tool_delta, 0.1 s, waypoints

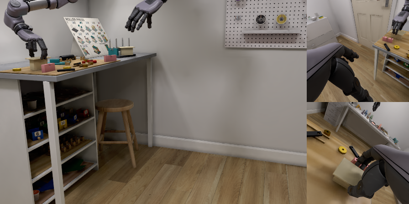R -548 131 1428, 10 99 -6, 88 -12 -46, 52, tips 15 14 124, 24 81 126, 5 81 125, -12 41 58, -27 38 54. L -60 -5 1325, -26 91 33, 74 -3 67, 96, tips 15 12 123, 26 -105 124, 5 -106 125, -16 -106 122, -40 -102 103. Base. Camera 998, 0 24 97, 100 1 0

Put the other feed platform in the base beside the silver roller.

R520491461500500501486t501517498i499490499m500491498r500501499l500502497 L499500500 B500500500
